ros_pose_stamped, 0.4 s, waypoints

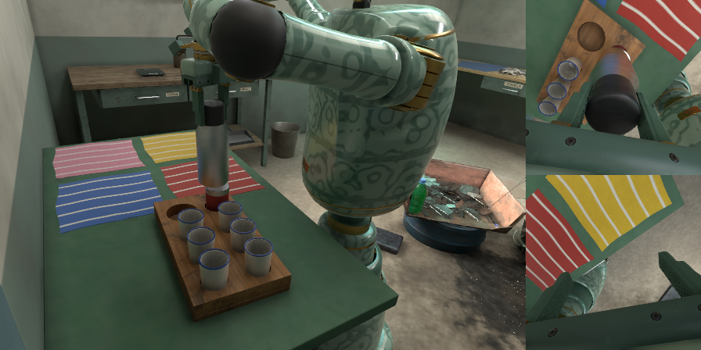R 405 -388 1062, 5 0 -100, 0 -100 0, 110. L 399 90 1071, -2 0 -100, -75 -66 1, 53. Base. Camera 383 805 1297, -13 -88 -45, -99 11 6
right_pose: {position: {x: 0.4055, y: -0.3883, z: 1.0621}, orientation: {x: -1.000, y: 0.000, z: -0.025, w: 0.002}}
right_gripper: {position: 0.1100}
left_pose: {position: {x: 0.3989, y: 0.0903, z: 1.0707}, orientation: {x: 0.911, y: -0.411, z: -0.010, w: 0.003}}
left_gripper: {position: 0.0529}
base: {forward: 0.0000, left: 0.0000, turn_left: 0.000}

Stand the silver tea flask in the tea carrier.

right_pose: {position: {x: 0.4054, y: -0.3886, z: 1.0619}, orientation: {x: -1.000, y: 0.000, z: -0.025, w: 0.002}}
left_pose: {position: {x: 0.4580, y: 0.1045, z: 1.0612}, orientation: {x: 0.923, y: -0.385, z: -0.005, w: 0.004}}
left_gripper: {position: 0.0434}
base: {forward: 0.0002, left: 0.0000, turn_left: 0.000}
